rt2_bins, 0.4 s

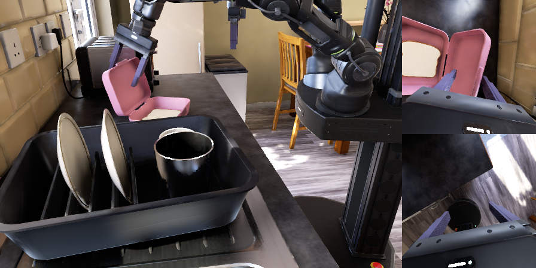R 435 -198 157, 0 0 -100, 0 -100 0, 110. L 746 270 136, 44 5 -90, 90 -8 44, 70. Camera 365 1152 382, 14 -89 -43, -99 -15 -2

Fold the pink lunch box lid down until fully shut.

0 128 128 128 128 128 128 0 98 131 141 126 129 126 93
